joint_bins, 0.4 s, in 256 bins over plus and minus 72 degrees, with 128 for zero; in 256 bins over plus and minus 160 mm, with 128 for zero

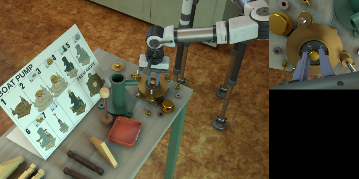R joints -30 96 101 113 89 78 -91, 651 -191 829, 0 1 -100, 16 -99 -1, 21. Torso joints 616. Camera 1557 1 1787, -65 -19 -74, -29 96 0

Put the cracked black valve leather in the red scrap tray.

127 130 125 128 125 130 129 1 128
